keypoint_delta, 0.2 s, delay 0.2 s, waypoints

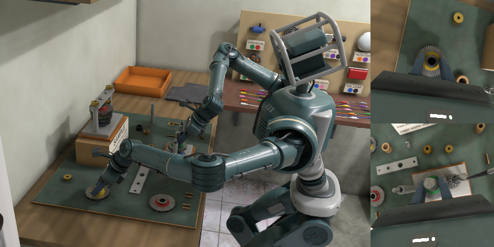R 26 717 1219, -55 83 8, 14 0 99, 31. L -236 789 1000, -55 83 8, 14 0 99, 37. Base. Camera 825, 4 46 89, 100 -8 0

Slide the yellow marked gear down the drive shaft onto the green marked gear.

R501519500502498531493499470 L500501499496500466506501536 B500500500
